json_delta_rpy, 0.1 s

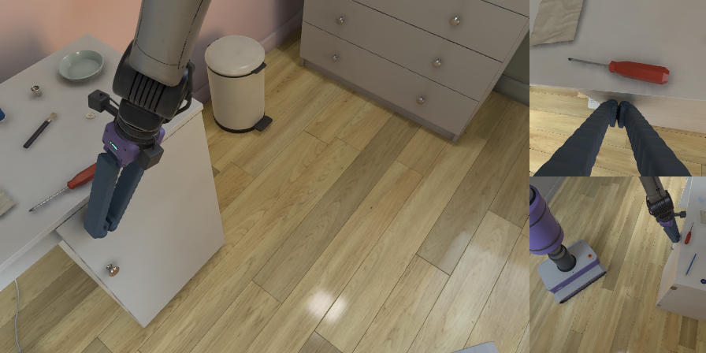R 702 -605 706, 45 -8 -89, -73 -61 -31, 0. Camera 481 -132 1439, -14 -56 -82, -97 25 0

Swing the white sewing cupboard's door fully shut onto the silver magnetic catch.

{"arm": {"position": {"x": 0.6, "y": -0.2, "z": -0.2}}}
